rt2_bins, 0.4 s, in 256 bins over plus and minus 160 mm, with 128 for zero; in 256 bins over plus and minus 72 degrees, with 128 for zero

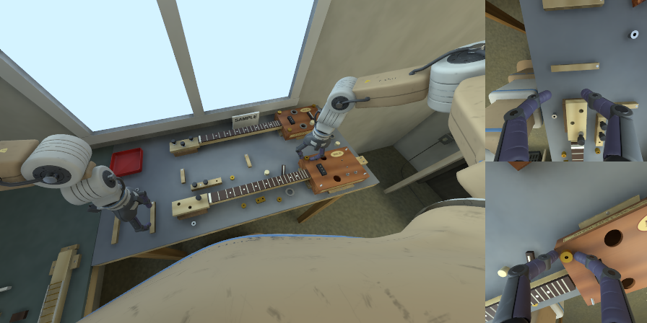R 393 -383 67, 0 0 -100, -46 -89 0, 24, tips 0 -20 146, 0 21 146. L 296 250 102, 0 0 -100, 100 0 0, 47, tips 0 32 146, 0 -32 146. Base. Head -14 57. Camera 84 -18 646, 52 -13 -84, -25 -97 0

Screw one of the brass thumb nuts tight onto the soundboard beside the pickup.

0 129 128 128 128 128 207 223 128 131 128 128 124 128 128 128 128 128 128 128 159 128 128 128 128 128 128 128 128 128 128 128
